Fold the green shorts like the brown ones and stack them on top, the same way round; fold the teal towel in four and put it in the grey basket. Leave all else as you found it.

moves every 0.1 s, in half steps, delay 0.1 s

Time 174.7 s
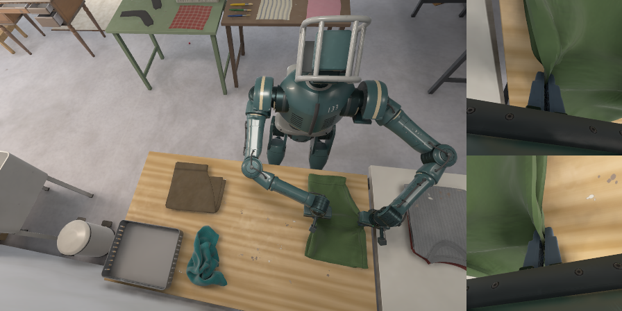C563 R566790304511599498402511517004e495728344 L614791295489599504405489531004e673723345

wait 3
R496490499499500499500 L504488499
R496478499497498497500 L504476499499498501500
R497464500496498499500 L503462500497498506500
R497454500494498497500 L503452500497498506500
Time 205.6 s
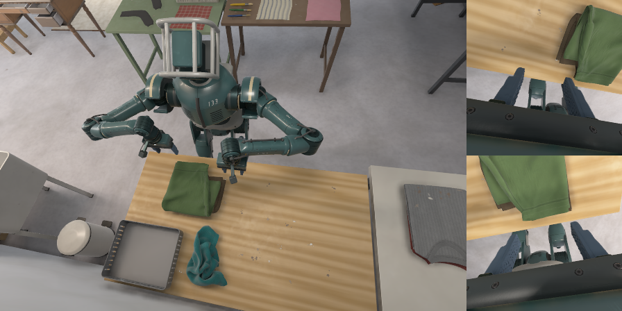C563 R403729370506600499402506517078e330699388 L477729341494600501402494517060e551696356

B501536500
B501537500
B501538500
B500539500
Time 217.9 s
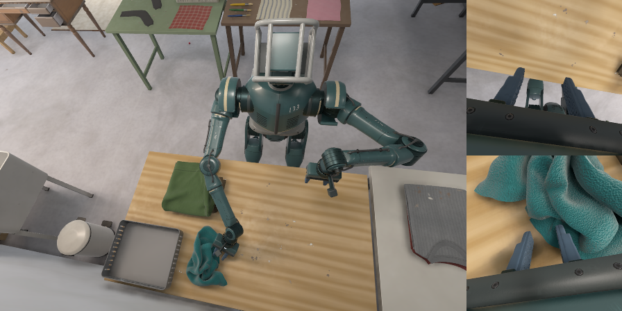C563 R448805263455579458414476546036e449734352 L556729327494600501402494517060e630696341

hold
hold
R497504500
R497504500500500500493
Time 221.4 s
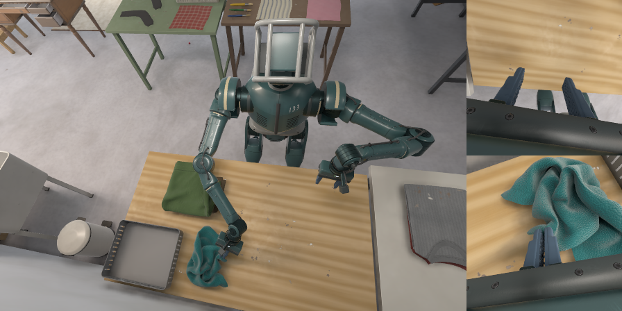C563 R455790262459579454412479542004e443727352 L568732325490599488405493530060e643701352

R538460501496492496500 L538514498480518506500
R538462501496492496500 L537514500479518504500
R538462501496492496500 L535514501479518504500
R537462502496492496500 L534514500479518507500
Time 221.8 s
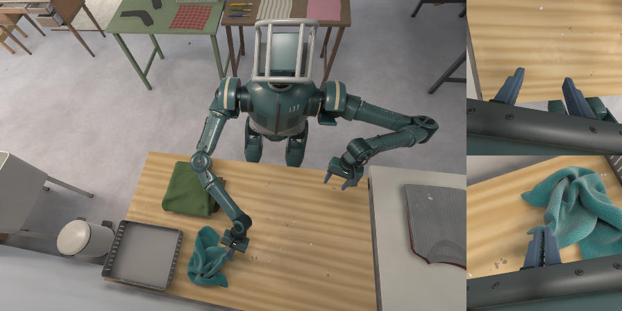C563 R464782262464578449409482537004e442723351 L576735325483595475410496544060e653703367

R537460502497492494500 L533514498479518507500
R534458502497492494500 L533514498480518506503
R531458502497492497500 L531514500483518509500
R531456502496492499500 L531514500486518514500
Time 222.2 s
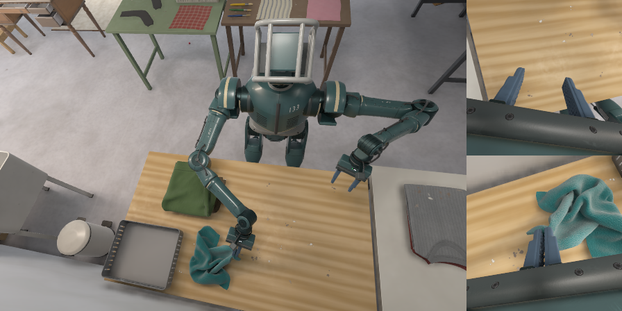C563 R471774263469578446407486533004e441719351 L583738324475590464416499555060e660704386

R531454502494490497500 L528514500487518516500
R530454504494490497500 L530512498486518514500
R527454504496492496500 L527512498486518514500
R528454505496492496500 L527512498487520516503
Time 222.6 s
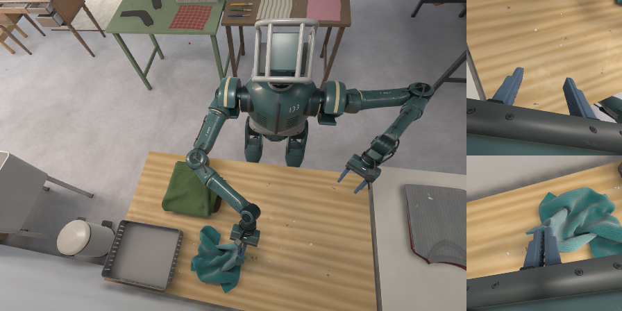C563 R479763264475576440404489526004e440715350 L591741324459581459426497567063e661702404

R528454505494492497500 L527512498487520516500
R527454504496492499500 L527512498486518514500
R527454504496492499500e501486499 L525512500487518513500
R527452504494490497500e500488500 L524512498487518513503e496520518
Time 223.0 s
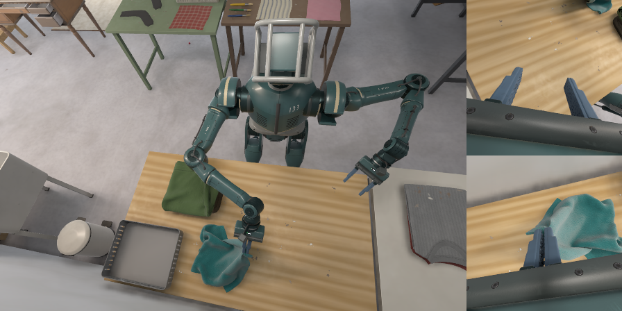C563 R485752265480574436403492521004e439710350 L597744324444572458437496578066e660702415

R524454504496492496500 L524512498486518514500
R523452505496492496500 L521512498486520514500
R521456507496492499500 L520512500487518513500
R517460505496492499500 L517510500489514511500
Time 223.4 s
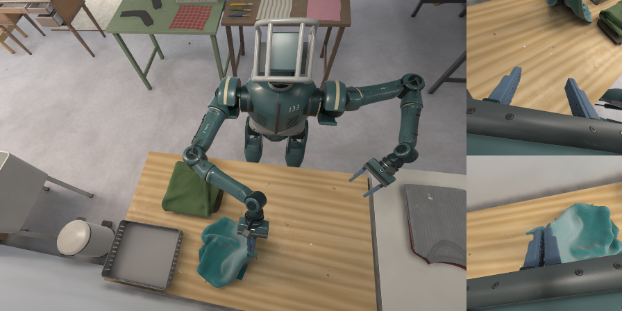C563 R490742266486572433401495515004e439707350 L602747323431561461449498586069e660707418

R514470503497494497500 L511506500492510509500
R509478503 L508504500494508506500
R506490503499498499500
L500502500500502500500
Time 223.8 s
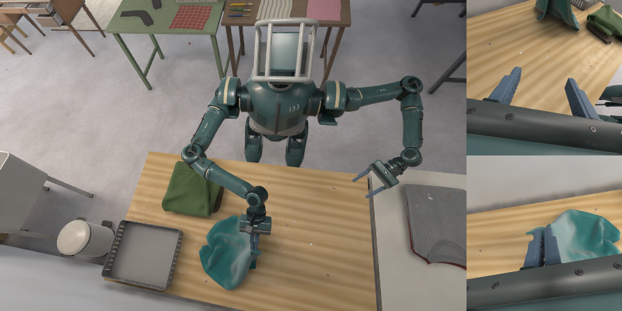C563 R493735267489571430401497512004e439704350 L605749323424553463457500590069e660709417

R500500500
L500500500
hold
hold
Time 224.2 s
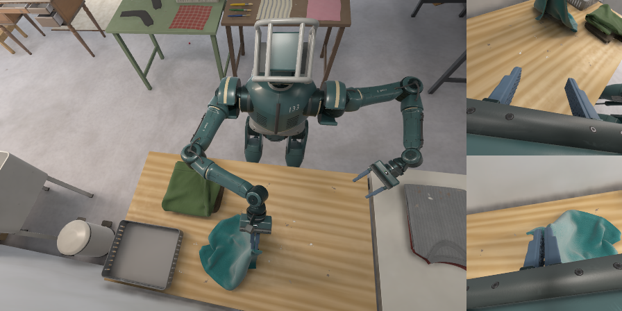C563 R494734267490571430401497511004e439704350 L605749323423553464458500591069e660709417

hold
hold
hold
hold
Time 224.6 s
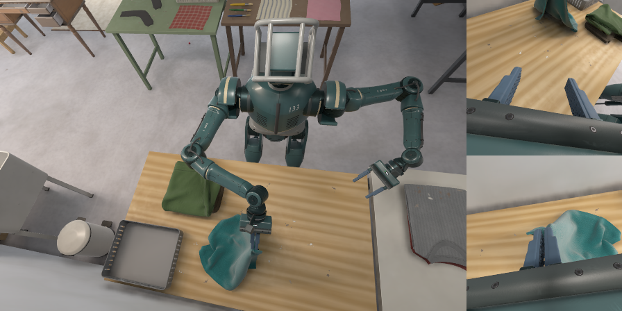C563 R494734267490571430401497511004e439704350 L605749323423553464457500591069e660709417

hold
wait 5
R503490500
R503478500
R506466500497498500500
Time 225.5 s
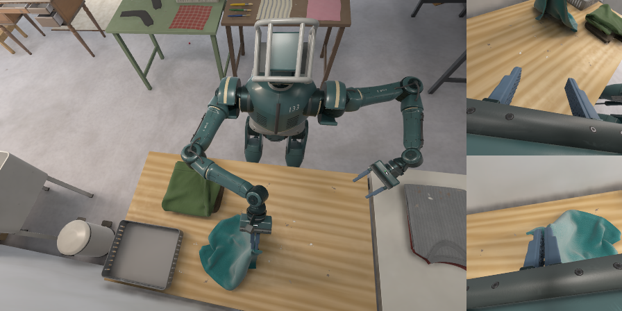C563 R494734267490571430401497511004e439703350 L605749323423553464457500591069e660709417

R508458500
R513452501496496499500
R514446503496496499500
R513446504496496499500
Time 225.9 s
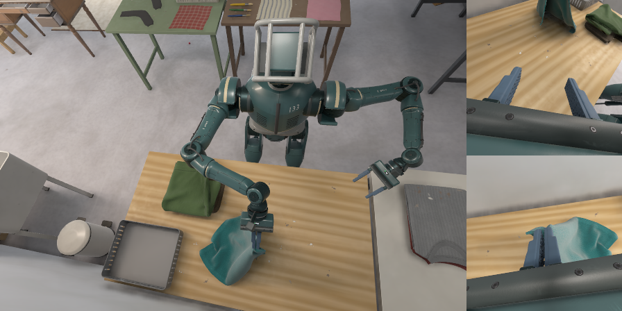C563 R496725267491569428401498510004e440699350 L605749323423553464457500591069e660709417

R513444504496498499500
R513446504496498499500
R511446506494496500500
R511446508
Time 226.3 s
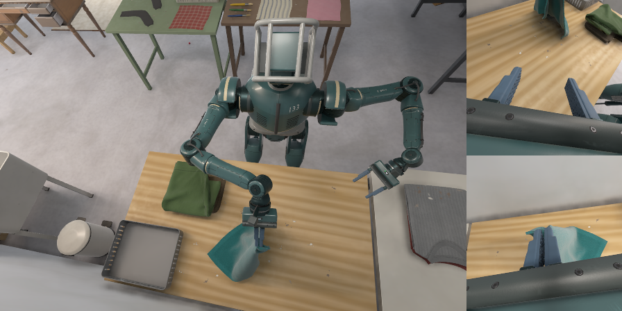C563 R499713268493567426400499508004e442694350 L605749323423553464457500591069e660709417

R514444508496498499500
R514444508496496499500
R513446510496496499500
R513446513494498500500e510482501
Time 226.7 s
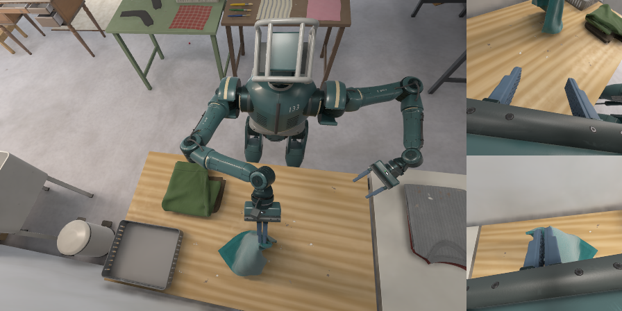C563 R501701270495565424400499506004e443688351 L605749323423553464457500591069e660709417

R513448513494498500500
R516448513496496499500
R514446514497494500500
R514448517497494500500
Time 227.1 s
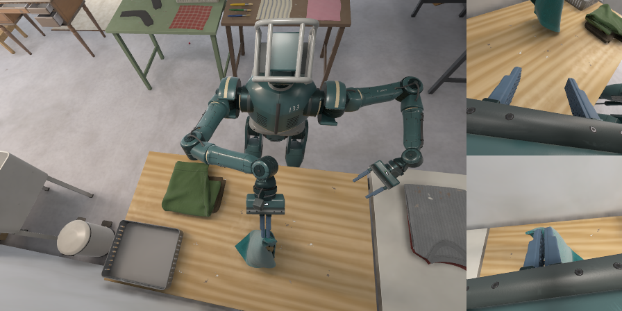C563 R504689273497562422400500504004e445683351 L605749323423553464457500591069e660710417

R516450521497496500500
R516452524497496500500
R516452527497494500500
R516456530499494499500
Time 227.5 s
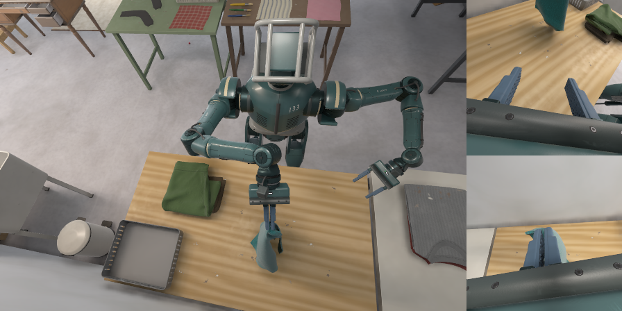C563 R508678277499560420400500500004e447677353 L605749323423553464457500591069e660710417

R516458532499494499500
R515458534
R515458534497496500500
R515460534497494500500
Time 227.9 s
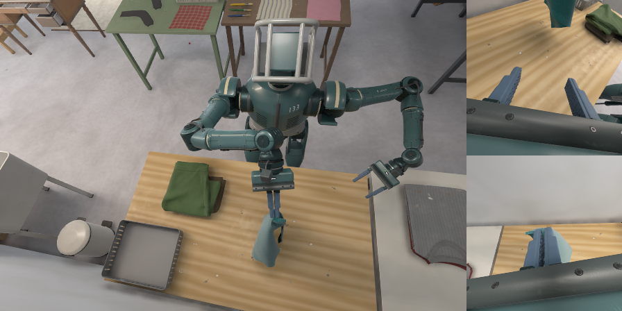C563 R511668284503559420400500497004e449672355 L605749323423553464457500591069e660710417

R515462537
R515466534499496501500
R514468531497496500500
R510476524499496499500
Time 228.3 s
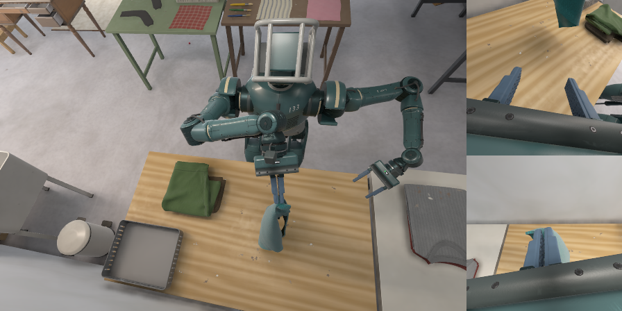C563 R515660292505558419400500493004e450667357 L605749323423553464457500591069e660710417

R506484517
R503492508500498500500
hold
hold
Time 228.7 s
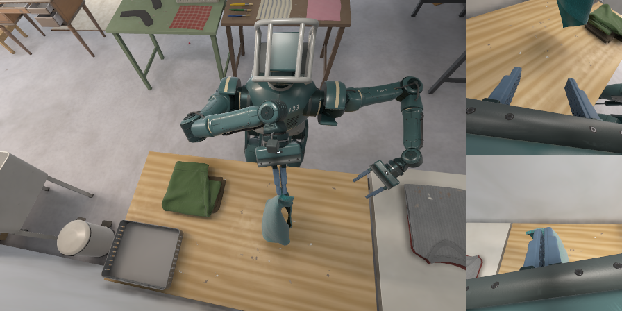C563 R516656296507557418400500492004e450665358 L605749323423553464457500591069e660710417

hold
hold
hold
hold
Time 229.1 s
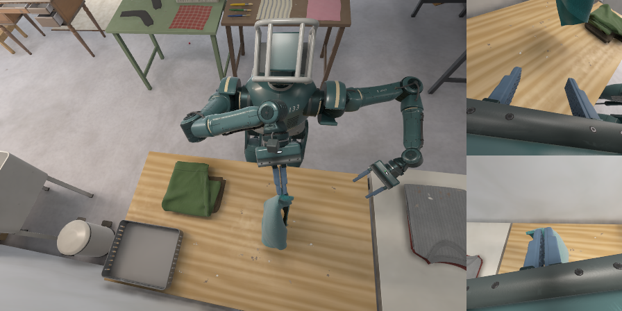C563 R516656296507557418400500491004e450665358 L605749323423553464457500591069e660710417

hold
hold
hold
hold
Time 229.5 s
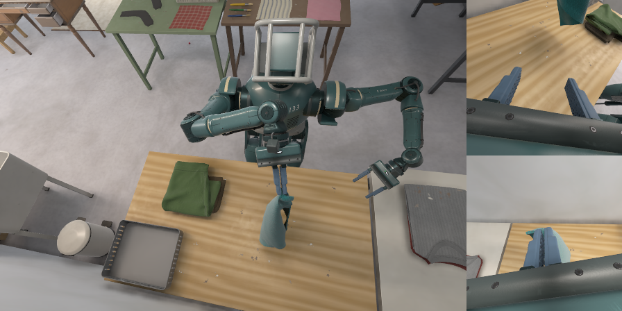C563 R516656296507557418400500491004e450665358 L605749323423553464457500591069e660710417

hold
hold
hold
hold
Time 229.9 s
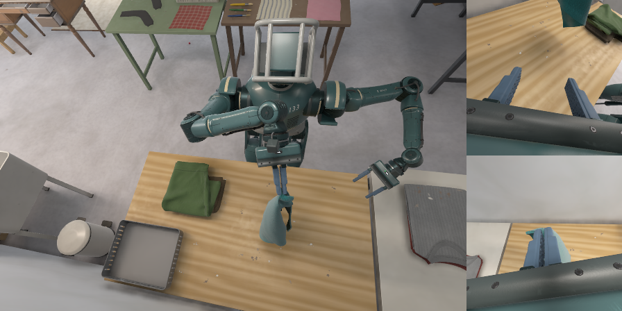C563 R516656296507558418400500491004e450665358 L605749323423553464457500591069e660710417

hold
hold
hold
hold
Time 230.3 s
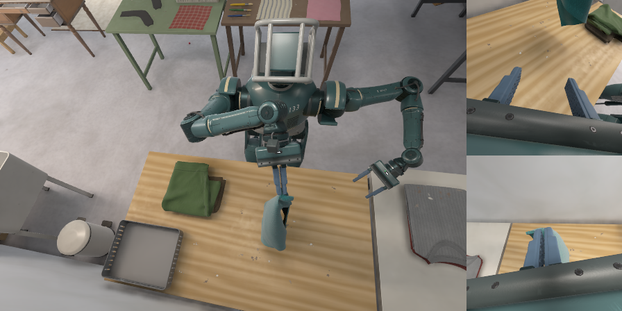C563 R516656296507557418400500491004e450665358 L605749323423553464457500591069e660710417

hold
hold
hold
hold
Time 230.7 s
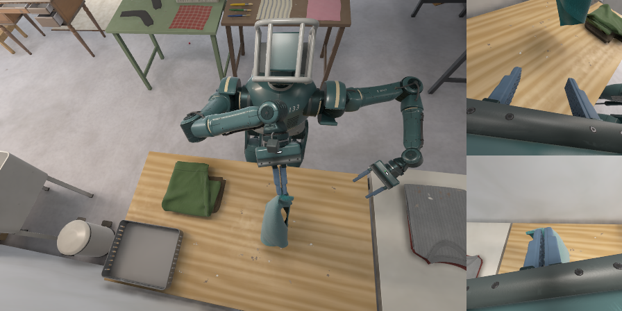C563 R516656296507557418400500491004e450665358 L605749323423553464457500591069e660710417

hold
hold
hold
hold
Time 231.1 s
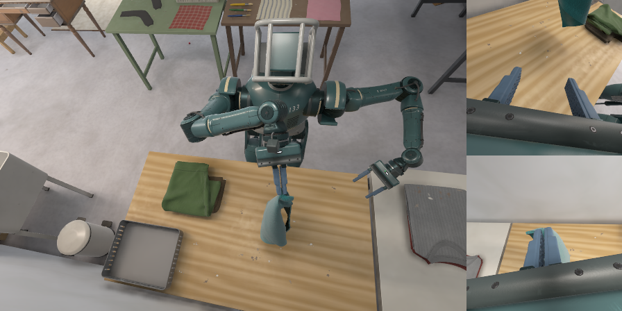C563 R516656296507557418400500491004e450665358 L605749323423553464457500591069e660710417

hold
hold
hold
hold
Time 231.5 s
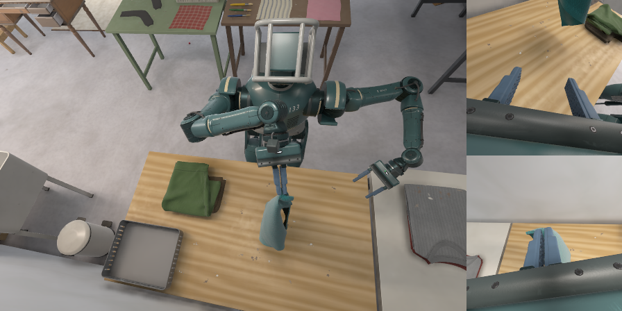C563 R516656296507557418400500491004e450665358 L605749323423553464457500591069e660710417

hold
hold
hold
hold
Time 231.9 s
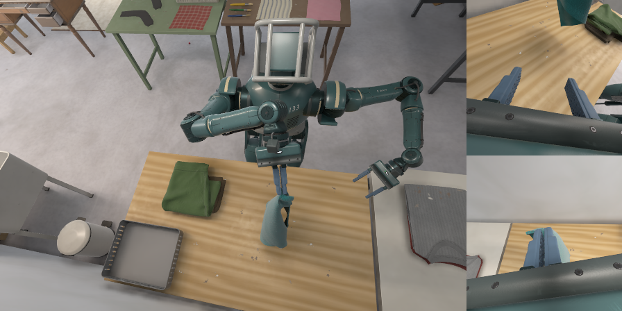C563 R516656296507557418400500491004e450665358 L605749323423553464457500591069e660710417

hold
hold
hold
hold
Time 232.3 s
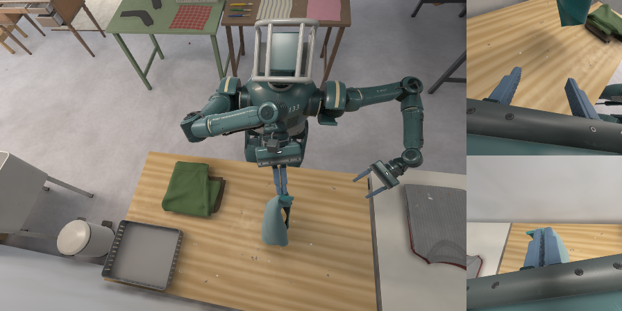C563 R516656296507557418400500491004e450665358 L605749323423553464457500591069e660710417

hold
hold
hold
hold
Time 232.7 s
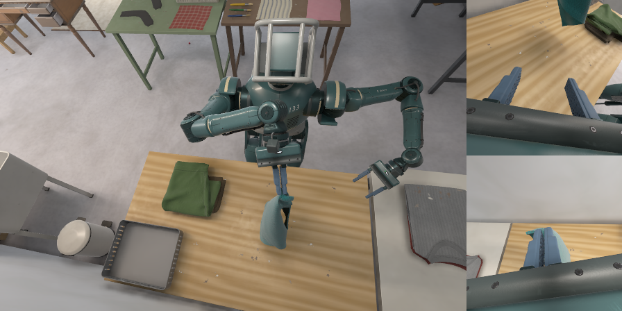C563 R516656296507557418400500491004e450665358 L605749323423553464457500591069e660710417

hold
hold
hold
hold
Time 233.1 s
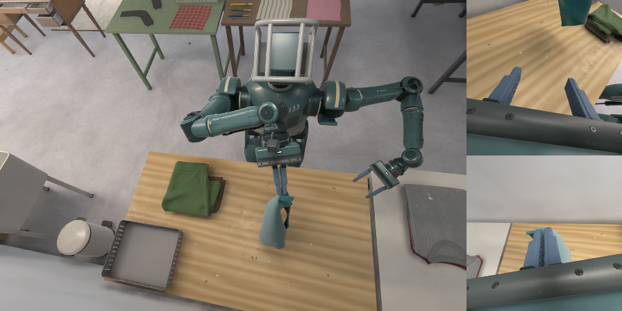C563 R516656296507557418400500491004e450665358 L605749323423553464457500591069e660710417

hold
hold
hold
hold
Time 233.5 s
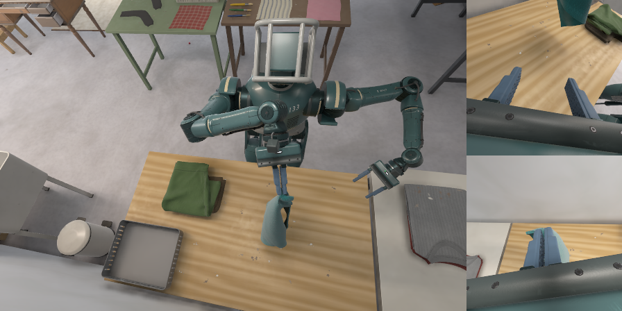C563 R516656296507557418400500491004e450665358 L605749323423553464457500591069e660710417

hold
hold
hold
hold
